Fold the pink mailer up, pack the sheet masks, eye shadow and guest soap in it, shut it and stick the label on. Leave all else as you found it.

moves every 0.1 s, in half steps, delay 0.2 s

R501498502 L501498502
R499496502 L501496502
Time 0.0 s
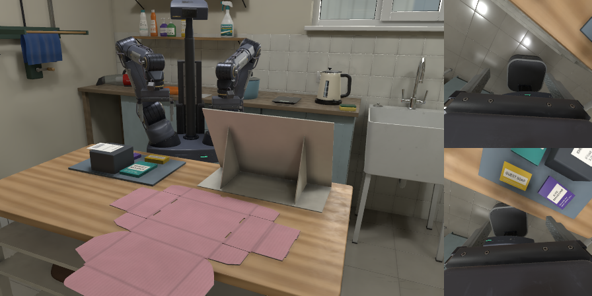C518 R430586593500600500401500488110e388517658 L501594601500600500401500488110e528518672

R499486502e500488500 L501488502e499488498
R501474502e500474500 L499474502e499474498
R501462502e501462498 L499462502e499462498
R501454502e502458499 L499452502e500458500
R499446502e500458500 L501446502e500456500
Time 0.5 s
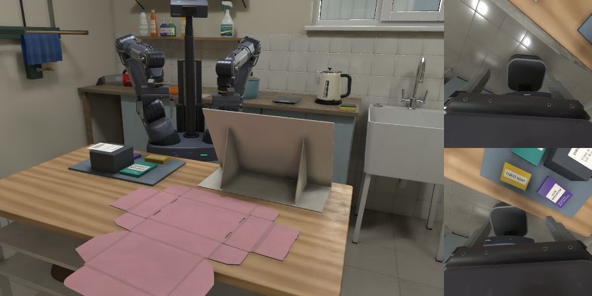C518 R430582593500600500401500488110e388515658 L501590601500600500401500488110e528515672

R501448502e500458500 L501448502e500456500
R501452502e500456500 L501452502e500456500
R501458502e501458498 L499458502e499458498
R499458502e500458500 L499458502e499458498
R499454502e500456500 L498456501e499458498
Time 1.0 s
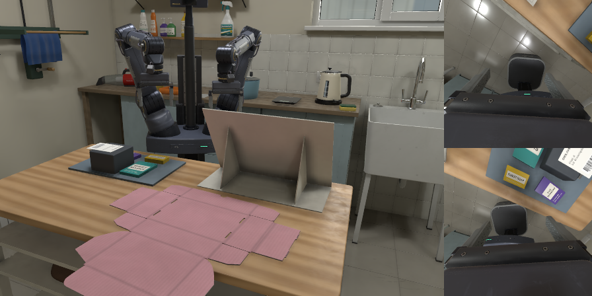C518 R431569593500600500401500488110e388504658 L501577601500600500401500488110e528504673

R499458502e499458498 L501458502e499458498
R501456502e499456498 L501454502e500456500
R501456502e501456498 L501456502e500456500
R501454502e502456499 L501456502e499458498
R499456502e502456499 L501456502e499458498
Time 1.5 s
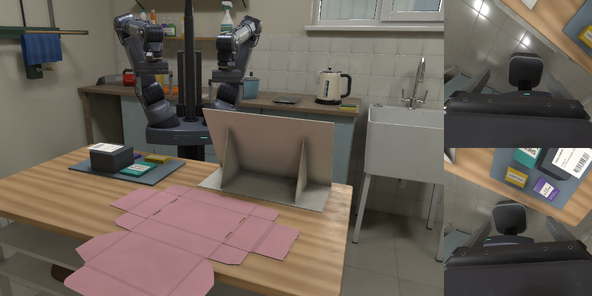C518 R430558593500600500401500488110e388492658 L501566601500600500401500488110e528493673

R499458502e500458500 L499456502e499458498
R501456502e499456498 L499456502e499456498
R501460502e501458498 L499462502e499458498
R499470502e501458498 L501470502e501460496
R499482502e501472498 L501480502e501472496
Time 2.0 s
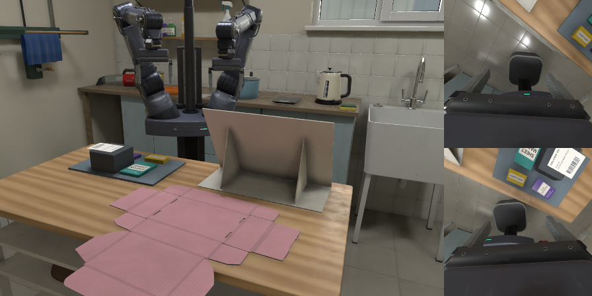C518 R430547593500600500401500488110e388481658 L501555601500600500401500488110e528481672

hold
R501498502
R501496502
hold
hold
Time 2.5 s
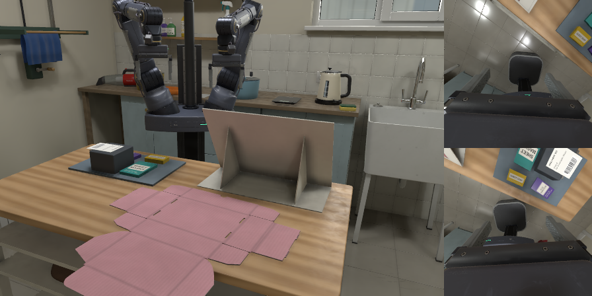C518 R430544593500600500401500488110e388475658 L501552600500600500401500488110e528476672

L499468502
R499496502 L499444502
L499452502
hold
hold
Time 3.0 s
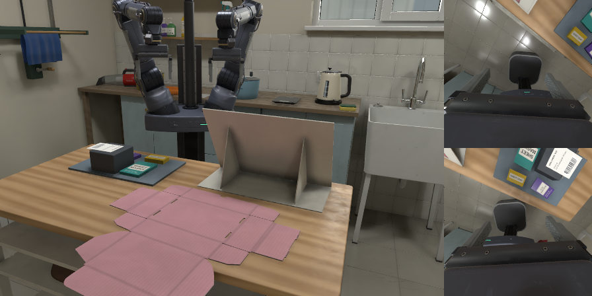C518 R430543593500600500401500488110e388475658 L501546601500600500401500488110e528475673

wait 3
R499498504 L501498504
hold
R501498504
L499498502
hold
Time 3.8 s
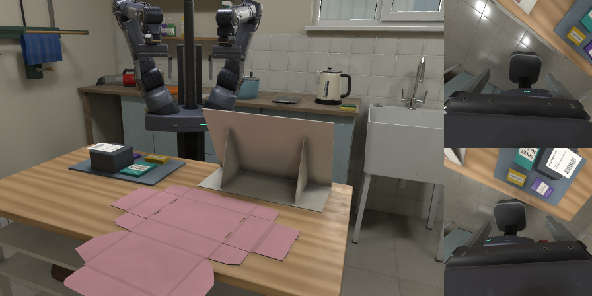C518 R430543593500600500401500488110e388475659 L501544601500600500401500488110e528475674

hold
R499498502 B502504498
B505511494
B509519489
B512526484
B516533480
